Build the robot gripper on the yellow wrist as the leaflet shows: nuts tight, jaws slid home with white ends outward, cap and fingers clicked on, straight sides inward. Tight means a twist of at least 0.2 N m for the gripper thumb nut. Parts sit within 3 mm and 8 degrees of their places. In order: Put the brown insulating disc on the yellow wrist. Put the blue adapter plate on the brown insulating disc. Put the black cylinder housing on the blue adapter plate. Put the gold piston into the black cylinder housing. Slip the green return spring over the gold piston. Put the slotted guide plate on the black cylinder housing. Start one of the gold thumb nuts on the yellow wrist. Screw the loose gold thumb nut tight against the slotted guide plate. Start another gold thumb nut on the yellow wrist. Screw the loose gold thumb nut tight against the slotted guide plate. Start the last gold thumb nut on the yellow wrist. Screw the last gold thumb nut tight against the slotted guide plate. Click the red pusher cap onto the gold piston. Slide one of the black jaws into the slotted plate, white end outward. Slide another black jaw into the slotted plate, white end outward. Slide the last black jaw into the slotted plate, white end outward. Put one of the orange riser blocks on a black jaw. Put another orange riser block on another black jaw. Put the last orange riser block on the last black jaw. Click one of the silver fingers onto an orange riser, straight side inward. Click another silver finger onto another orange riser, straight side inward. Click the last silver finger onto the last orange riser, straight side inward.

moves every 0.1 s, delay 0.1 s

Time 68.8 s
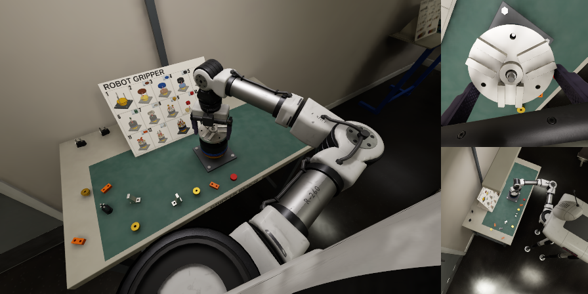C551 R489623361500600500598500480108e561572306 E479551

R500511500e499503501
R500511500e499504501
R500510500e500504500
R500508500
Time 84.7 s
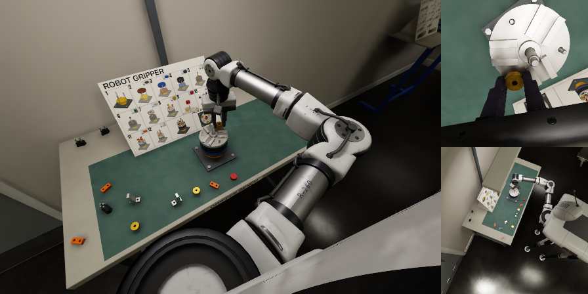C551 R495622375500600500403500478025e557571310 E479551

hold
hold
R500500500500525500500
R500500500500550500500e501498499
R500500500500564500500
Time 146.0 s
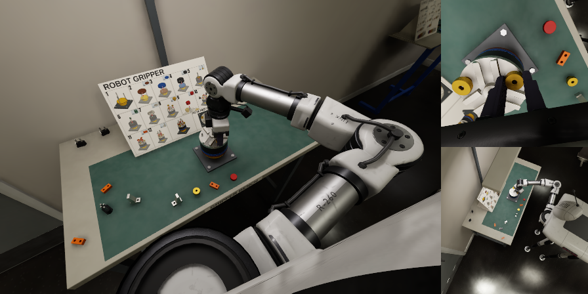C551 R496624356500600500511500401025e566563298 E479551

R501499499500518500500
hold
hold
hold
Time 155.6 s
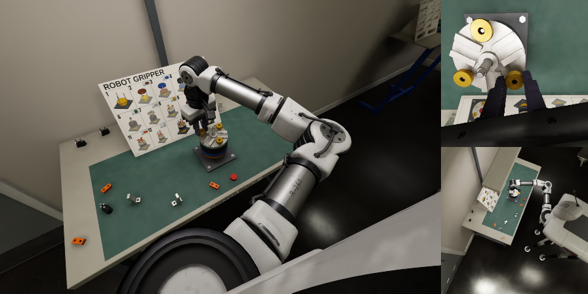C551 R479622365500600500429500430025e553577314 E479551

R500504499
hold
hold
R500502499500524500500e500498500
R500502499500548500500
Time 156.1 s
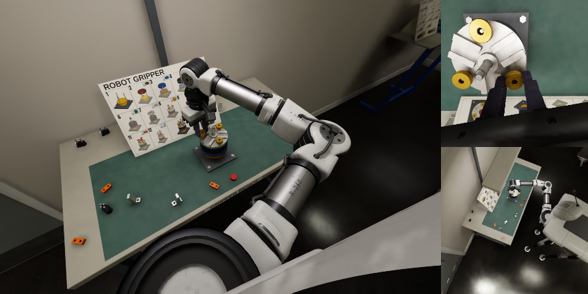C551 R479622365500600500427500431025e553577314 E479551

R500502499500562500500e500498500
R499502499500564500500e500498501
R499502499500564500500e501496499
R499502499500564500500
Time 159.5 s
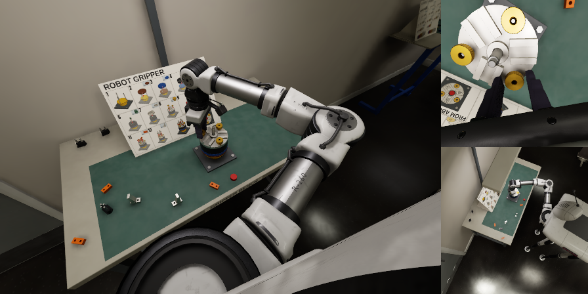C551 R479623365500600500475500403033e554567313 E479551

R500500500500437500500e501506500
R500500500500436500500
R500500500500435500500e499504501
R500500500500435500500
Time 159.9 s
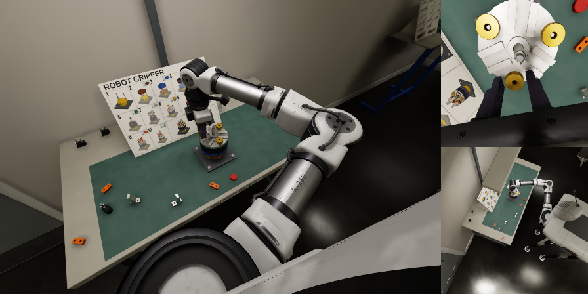C551 R479623365500600500557500418033e554570313 E479551

R500500500500435500500e499504501
R500500499500435500500
R500501499500436500500e499503501
R500500500500436500500
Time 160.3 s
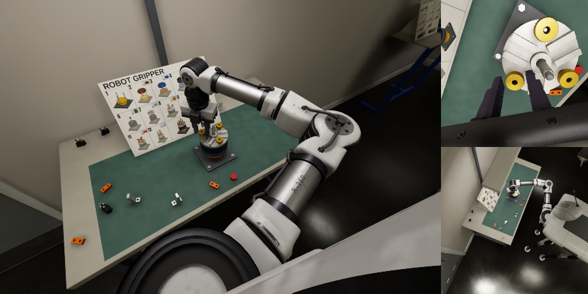C551 R479622365500600500600500494033e554571313 E479551

R500500501500435500500
R500500500500435500500e499503501
R500500500500436500500
R500500500500436500500e499502501
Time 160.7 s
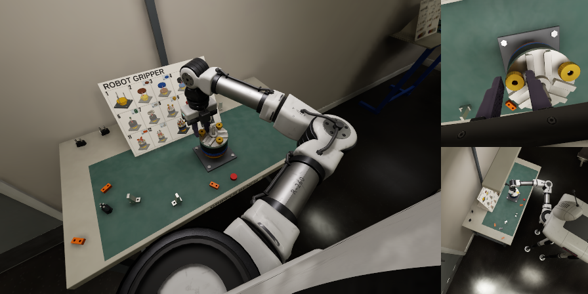C551 R479622365500600500567500574033e554573314 E479551

R500500500500435500500
R500500500500435500500e499502501
R500500500500435500500
R500500500500436500500e500500500
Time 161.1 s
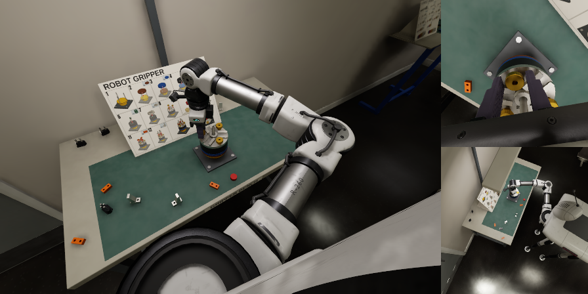C551 R479623365500600499484500599033e553575314 E479551

R500501500500436500500
R500500500501435500500
R500500500500435500500e501503499
R500500499500435500500
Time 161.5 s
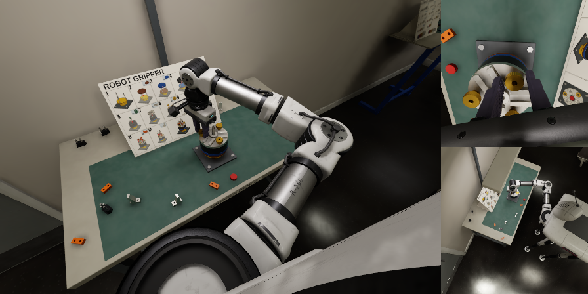C551 R479623365500600500412500548033e553576314 E479551

R500500500500436500500e501500500
R500500500500439500467
R500500500500459500500
R500500500500481500500
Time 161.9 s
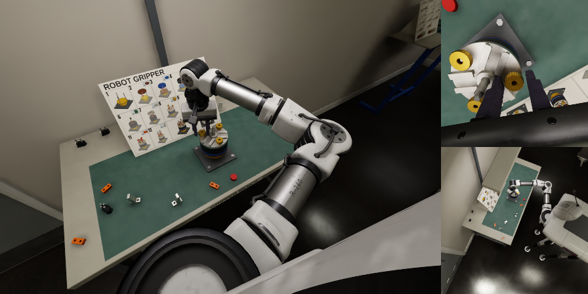C551 R479623365500600500406500466033e553578314 E479551

R500500500500495500500
hold
hold
hold
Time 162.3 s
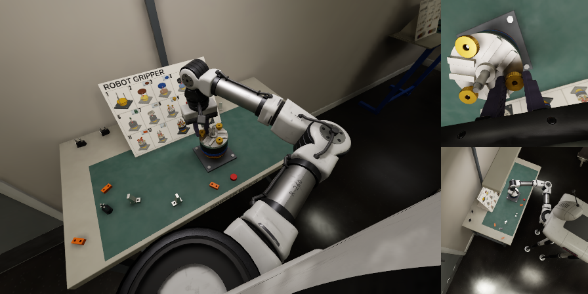C551 R479623365500600500409500458025e553578314 E479551

hold
R500500500500525500500e502497499
R500500500500550500500
R500500500500564500500e501497500
R500500500500564500500
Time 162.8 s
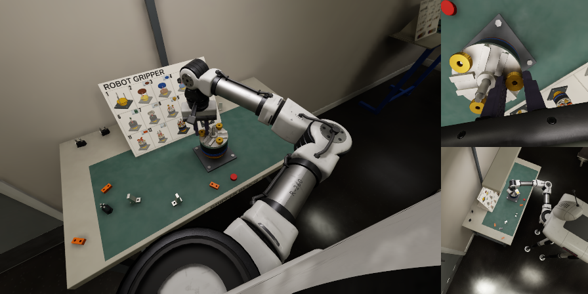C551 R479623365500600500401500511025e553577314 E479551

R500500500500565500500
R500500500500565500500
R500499500500565500500e501492499
R500499500500564500500
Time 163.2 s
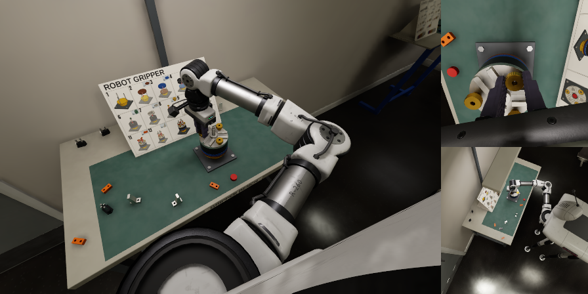C551 R479624365500600500447500585025e553577314 E479551

R500499500500564500500
R500499499500565500500
R501499499500565499500e501493499
R501499499500565499500e502488498
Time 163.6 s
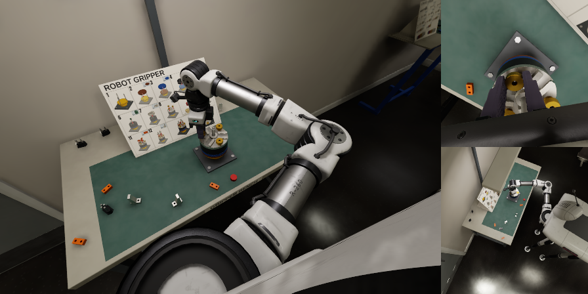C551 R479624365499600500533500594025e554576314 E479551

R501499499500565500500
R500499499500565500500e501495499
R500499499500564500500
R500499499500564500500e499492500
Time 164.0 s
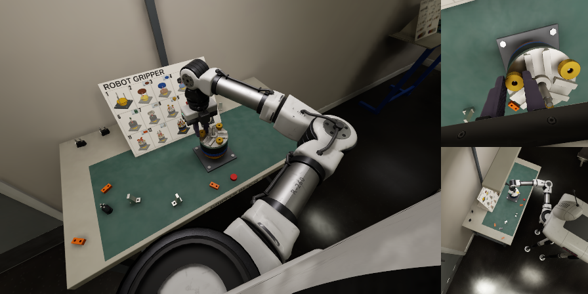C551 R479624365500600500594500533025e554574313 E479551

R500499499500565500500
R500499499500565500500e499493500
R500499499500565500500
R500499499500564500500e499491500
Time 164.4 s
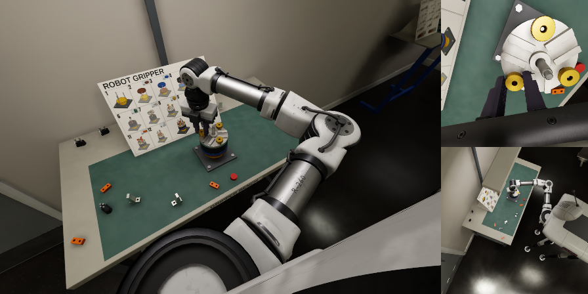C551 R479623365500600500584500447025e554570313 E479551

R500499499500564500500
R500499499500565500500e499492500
R499499499500565500500
R499499499500561500510e499492500
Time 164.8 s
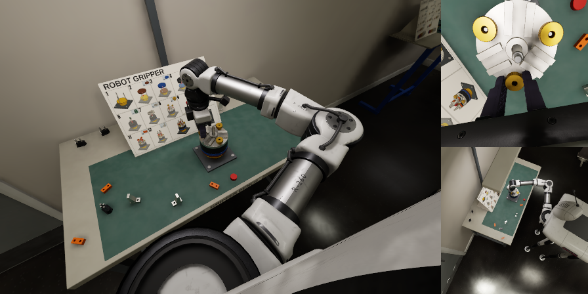C551 R479623365500600500511500401025e554568313 E479551

R499499499500541500508
R499499499500519500500
R500499500
R501500501500501500500
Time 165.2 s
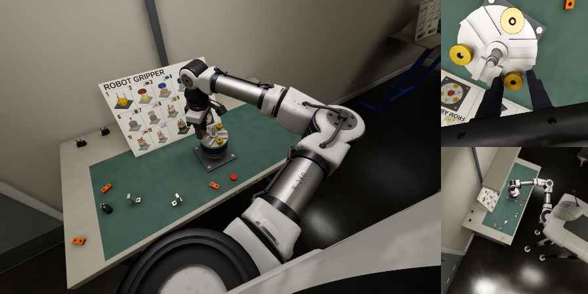C551 R479623364500600500473500404033e554567313 E479551

hold
R500500500
hold
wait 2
R500500500500475500500
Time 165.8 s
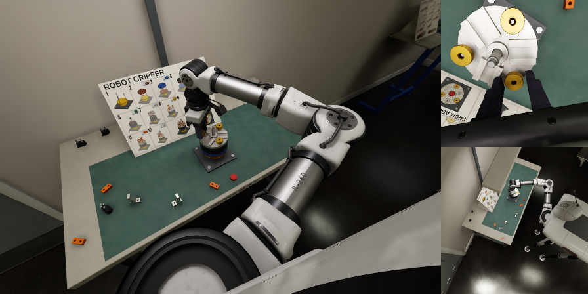C551 R479623365500600500473500404033e554567313 E479551

R500500500500450500500e501506500
R500500500500436500500
R500500500500436500500e502505499
R500501500500436500500
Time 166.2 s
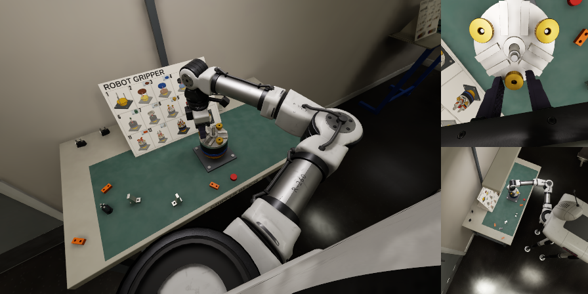C551 R479623365500600500548500412033e554570313 E479551

R500500500500435500500e499504501
R500500500499435500500
R500500500499435500500e498504502
R500501500500436500500
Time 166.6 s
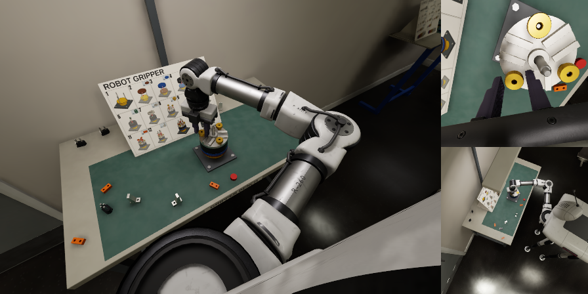C551 R479623365500600500599500483033e554572313 E479551

R500500500500436500500e499503501
R500500500500435500500
R500500500500435500500e499503501
R500500500500435500500
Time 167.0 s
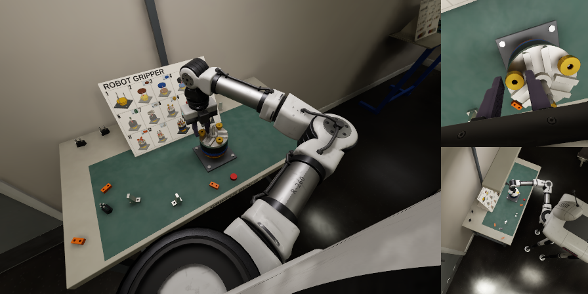C551 R479623365500600500575500566033e554573314 E479551

R500500500500436500500e499502501
R500500500500436500500
R500500500500435500500e500501500
R500501500500435500500
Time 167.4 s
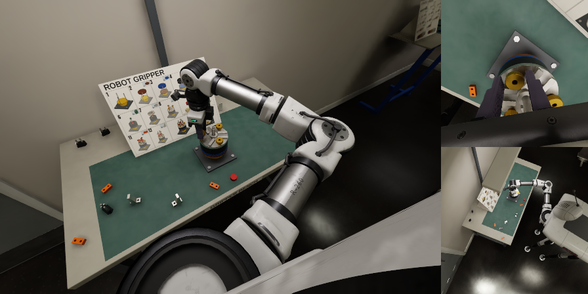C551 R479623365500600500495500600033e554575314 E479551

R500500500500435500500e500501500
R500500500500436500500
R500500500500436500500e500503501
R500501500500435500500
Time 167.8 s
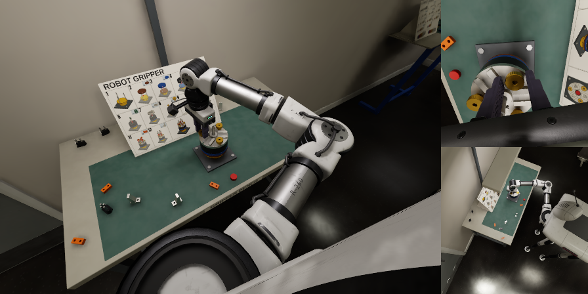C551 R479623365500600500419500558033e553576314 E479551

R500500500500435500500e500501501
R500500500500435500500
R500500500500439500467e501499500
R500500500500459500500
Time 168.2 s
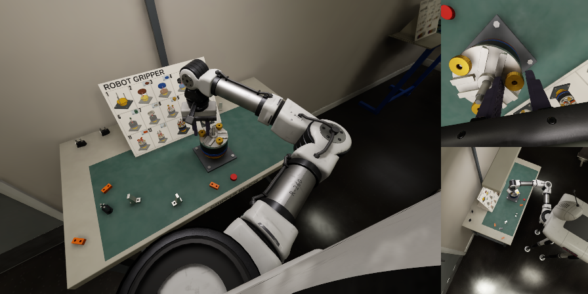C551 R479623365500600500404500474033e553577314 E479551

R500500500500481500500
hold
hold
hold
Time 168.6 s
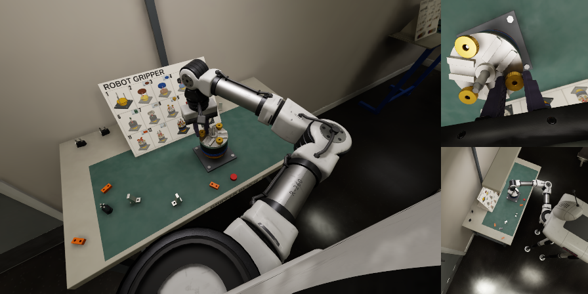C551 R479623365500600500409500458025e553577314 E479551

hold
hold
R500500500500525501500
R500500500500550500500e501499500
R500500500500563500500
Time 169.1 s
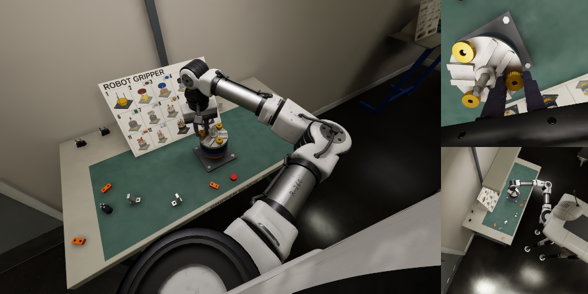C551 R479623365500600500401500489024e553577314 E479551

R500500500500564500500e501497500
R500500500500565500500
R500500500500565500500
R500500500500565500500e501495499
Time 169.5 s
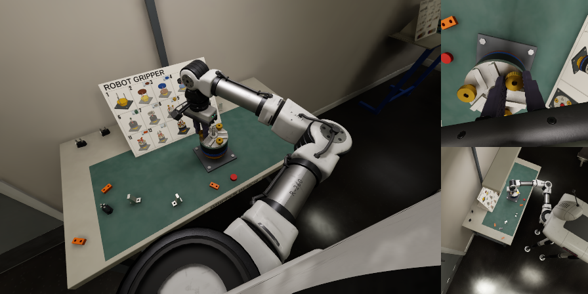C551 R479624365500600500429500571024e553578314 E479551

R500500500500565500500
R500500500500565500500e501494499
R500500499500564500500
R500500499500564500500
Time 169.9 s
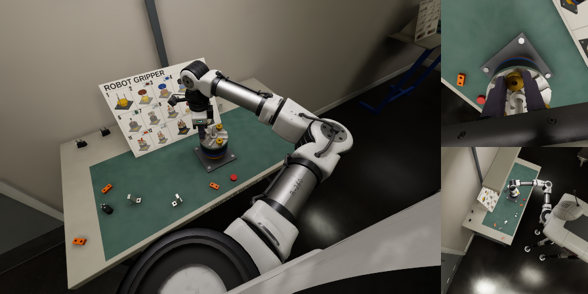C551 R479624365499600500511500599024e554576314 E479551

R500499499500565500500e501495499
R500499499500565499500
R500499499500565499500e501493499
R500499499500564500500e499494500
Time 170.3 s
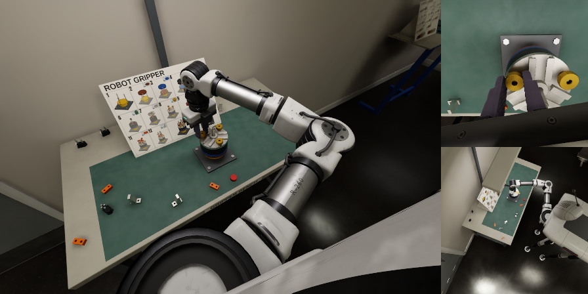C551 R479624365500600500585500553024e554575314 E479551

R500499499500564500500
R500499499500565500500e502494498
R500499499500565500500
R500499499500565500500e501494499
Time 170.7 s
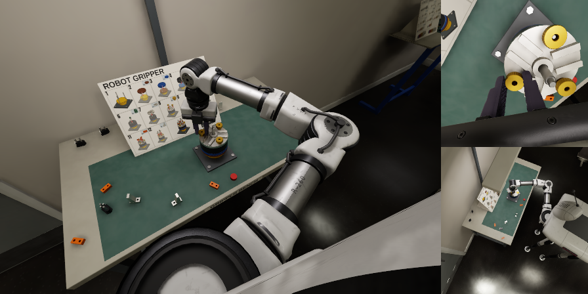C551 R479623365500600500594500467024e554572313 E479551

R500499499500564500500
R500499499500564500500e500491499
R500499499500565500500
R499499499500565500500e500492499
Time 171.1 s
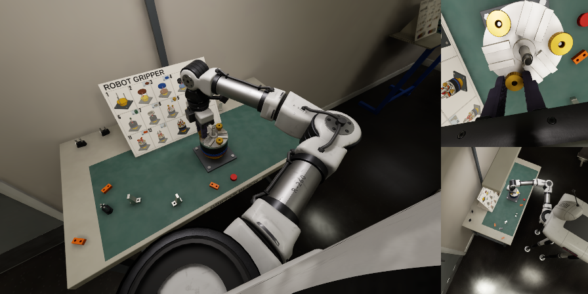C551 R479624365500600500533500406024e554569313 E479551

R499499499500561500510
R499499499500541500509
R500499499500519500500
hold
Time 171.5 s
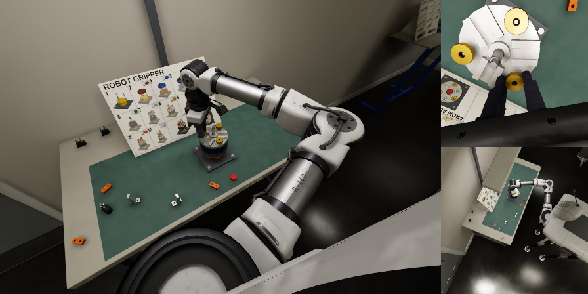C551 R479623365500600500474500403028e554568313 E479551

R500499500
hold
hold
hold
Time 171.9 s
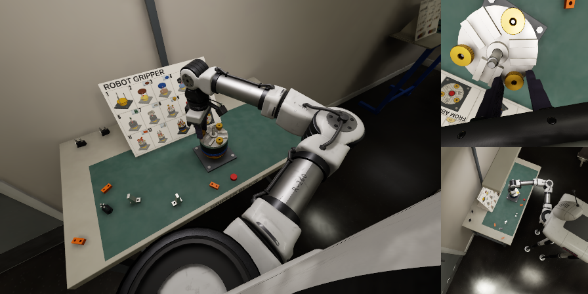C551 R479623365500600500474500404033e554568313 E479551

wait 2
R500500500500475500500e500500500
R500500500500451500500
R500500500500437500500e501505500
R500501500500436500500
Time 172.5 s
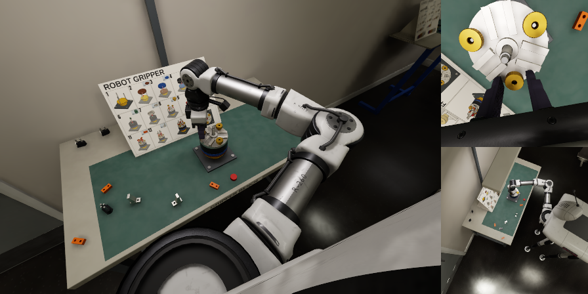C551 R479624365500600500527500404033e554570313 E479551

R500500500500435500500e499503501
R499500500500435500500
R500499500500435500500
R500500500500435500500e499504501
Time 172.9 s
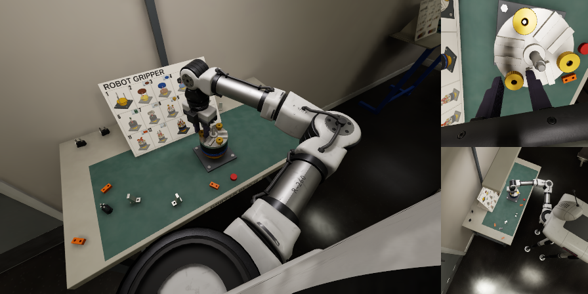C551 R479623365499600500592500461033e554572313 E479551

R500501500500436500500
R500500500500436500500
R500500500500435500500e499503501
R500500500500435500500
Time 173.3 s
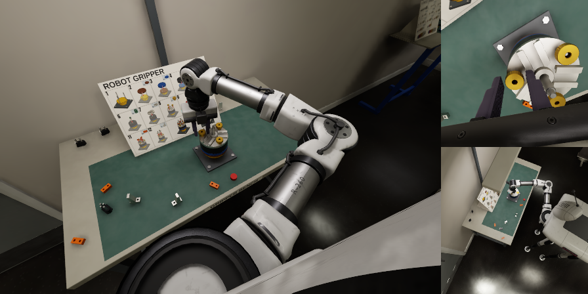C551 R479623365499600500588501548033e554573313 E479551

R500500500500435500500e499501501
R500500500500436500500
R500500500500436500500
R500501500500435500500e499503501
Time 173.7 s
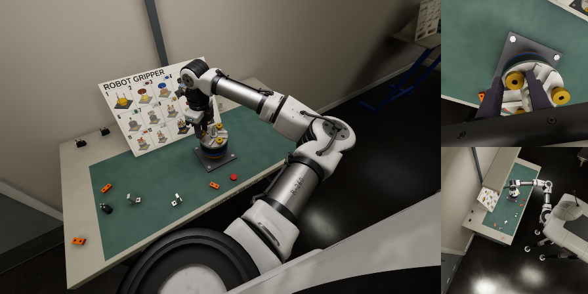C551 R479623365499600499517501598033e554575314 E479551

R500500500500435500500
R500500500501435500500e501501499
R500501499500436500500
R500500500500436500500e500501500
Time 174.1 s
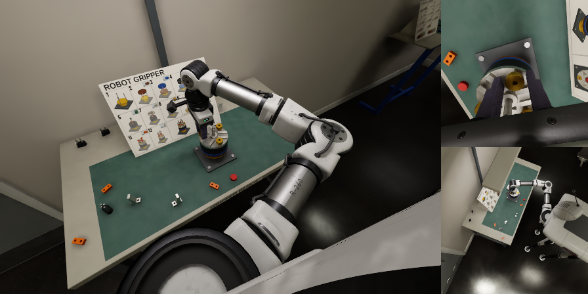C551 R479623365500600500434500575033e554576314 E479551

R500500500500435500500
R500500500500435500500e501501500
R500501500500435500500
R500500500500440500467e500502500
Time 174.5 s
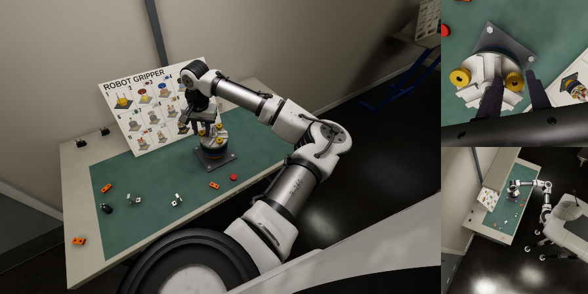C551 R479624365500600500400500494033e553577314 E479551

R500500500500459500500
R500499500500481500500
hold
hold
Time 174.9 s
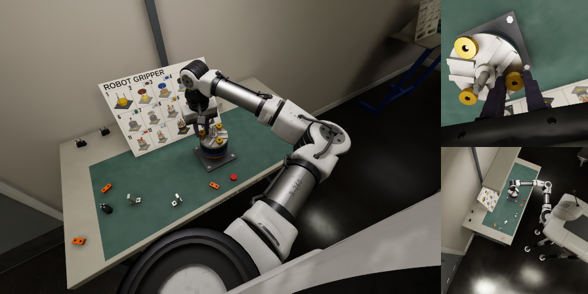C551 R479624365500600500409500458025e553578314 E479551

hold
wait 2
R500500500500524500500e502497499
R500500500500549500500
R500500500500564500500e501498500
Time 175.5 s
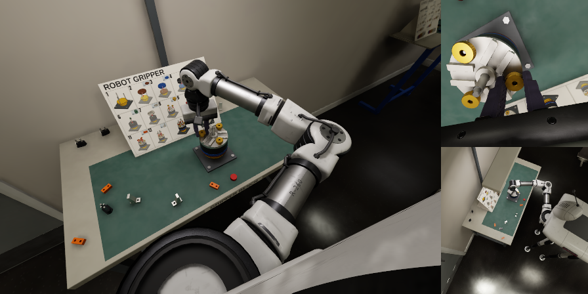C551 R479623365500600500401500488025e553577314 E479551

R500500500501565500500
R500500500501565500500e501497500
R500500500500564500500
R500500500500564500500
